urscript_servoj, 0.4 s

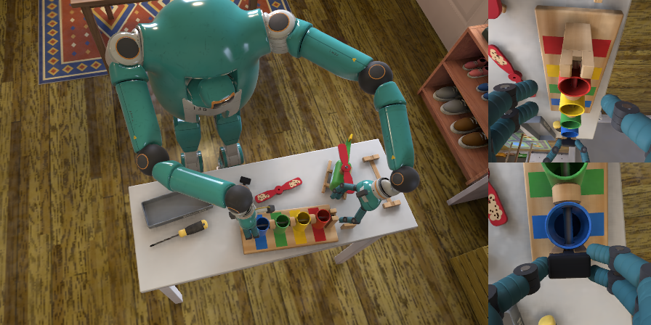R joints 77 13 -35 67 55 -100 57, 545 39 127, 3 21 -98, 100 -8 1, 32, tips 0 -25 144, 12 24 145, -12 24 145. L joints 94 66 -94 56 -41 78 -4, 563 319 162, -7 -49 -87, 100 -9 -3, 59, tips 0 39 145, 12 -38 147, -12 -38 147. Torso joints 467. Base. Camera 853 -122 1238, -42 15 -90, 23 97 6
servoj([1.3485, 0.2326, -0.6086, 1.1708, 0.9681, -1.7431, 0.9894]) # right
rq_move(191) # right
set_thumb([0.000, -0.025, 0.144]) # right
set_index([0.012, 0.024, 0.145]) # right
set_middle([-0.012, 0.024, 0.145]) # right
servoj([1.6393, 1.1510, -1.6381, 0.9823, -0.7214, 1.3690, -0.0749]) # left
rq_move(135) # left
set_thumb([0.000, 0.039, 0.145]) # left
set_index([0.012, -0.038, 0.147]) # left
set_middle([-0.012, -0.038, 0.147]) # left
set_torso([0.467])
set_base([0.000, 0.000, 0.0000])

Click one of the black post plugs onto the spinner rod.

servoj([1.3419, 0.2338, -0.6131, 1.1773, 0.9650, -1.7485, 0.9957]) # right
rq_move(181) # right
set_thumb([0.000, -0.029, 0.144]) # right
set_index([0.012, 0.027, 0.145]) # right
set_middle([-0.012, 0.027, 0.145]) # right
servoj([1.6484, 1.1599, -1.6366, 0.9927, -0.7235, 1.3685, -0.0698]) # left
rq_move(133) # left
set_torso([0.466])
